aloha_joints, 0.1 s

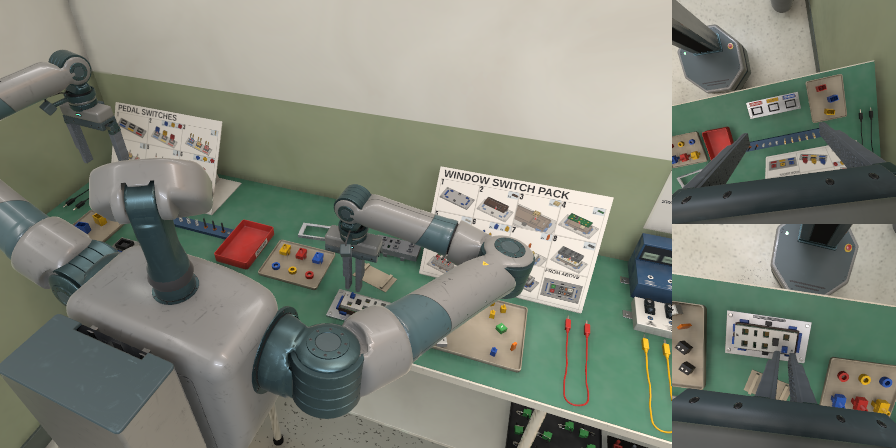R joints 82 32 -84 121 84 -95 85, 493 -99 71, 0 0 -100, -6 100 0, 16. L joints 1 112 9 101 113 -94 13, 436 588 300, 0 0 -100, 0 100 0, 128. Torso joints 662. Base. Camera -295 -442 992, 69 34 -64, 42 -91 -3
[0.015, 1.952, 0.150, 1.764, 1.977, -1.649, 0.236, 1.00, 1.426, 0.550, -1.470, 2.108, 1.474, -1.654, 1.488, 0.12, 0.662, 0.000, 0.000, 0.000]

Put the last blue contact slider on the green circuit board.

[0.015, 1.952, 0.151, 1.765, 1.978, -1.649, 0.237, 1.00, 1.428, 0.621, -1.460, 2.141, 1.486, -1.657, 1.455, 0.12, 0.662, 0.000, 0.000, 0.000]
